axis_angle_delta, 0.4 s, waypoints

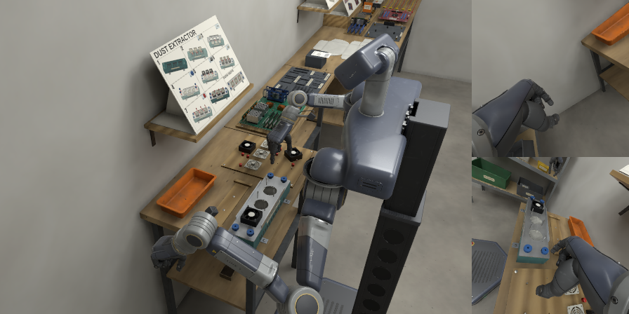R 350 -195 114, -13 9 -99, 41 91 3, 55, tips 15 -1 124, 15 94 125, 6 44 74, -10 40 66, -21 40 59. L 418 464 153, -1 0 -100, -100 1 1, 11, tips 15 -29 125, 15 -65 126, 7 -44 74, -10 -40 66, -21 -39 60. Base. Camera -69 1030 1064, 36 -72 -59, -90 -45 -1

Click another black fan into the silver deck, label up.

right position: 0.6 -14.9 -4.8; rotation: 0.06 0.35 -0.93 12.9; gripper: 5.5; thumb: 0.0 0.0 0.0; index: 0.0 0.0 0.0; middle: 0.0 0.0 0.0; little: 0.0 0.0 0.0
left position: 0.0 0.0 0.0; gripper: 1.0; thumb: 0.1 0.0 0.0; index: 0.0 0.0 0.0; middle: 0.0 0.0 0.0; ring: 0.0 0.0 0.0; little: 0.1 0.0 0.0
base: 0.0 0.0 0.0
